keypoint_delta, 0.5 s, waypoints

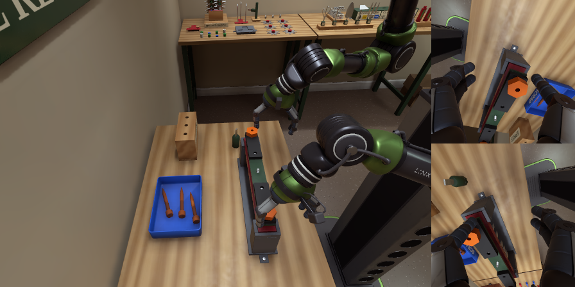R 174 508 600, 0 100 0, 98 0 -21, 93, tips 0 -55 145, 12 55 146, -12 56 146. L 140 507 279, 0 100 0, -96 0 -27, 97, tips 0 59 145, 12 -56 146, -12 -56 147. Base. Camera 684, -2 69 72, 100 3 0

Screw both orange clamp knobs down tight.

R442500480497500502505500500t500498500i500500500m500500500 L483501519505499502496499499t500498500i500500500m500500500 B500500500
